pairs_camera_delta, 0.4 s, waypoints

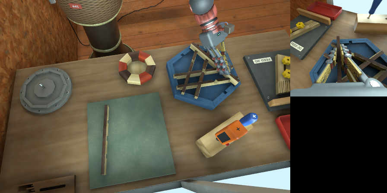R 329 -113 722, 48 79 38, -77 59 -24, 11. Camera 702, -2 -41 -91

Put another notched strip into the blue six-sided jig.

position x=+0 y=+4 z=+10 grip=-11
